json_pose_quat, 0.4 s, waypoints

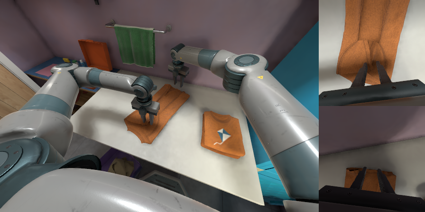R 777 86 59, 22 -9 -97, -35 -94 0, 42. L 420 189 32, 0 0 -100, -2 -100 0, 35. Base. Head 18 50. Camera 129 26 566, 61 20 -77, 31 -95 0
{"right": {"position": [0.777, 0.086, 0.059], "rotation": [0.022, 0.977, -0.176, 0.118], "gripper": 0.042}, "left": {"position": [0.420, 0.189, 0.032], "rotation": [0.001, -1.000, 0.011, -0.001], "gripper": 0.035}, "base": [0.000, 0.000, 0.000], "head": [0.313, 0.874]}

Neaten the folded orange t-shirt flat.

{"right": {"position": [0.767, 0.105, 0.062], "rotation": [0.026, 0.978, -0.171, 0.119]}, "left": {"position": [0.421, 0.194, 0.032], "rotation": [0.000, -1.000, 0.011, -0.001], "gripper": 0.027}}
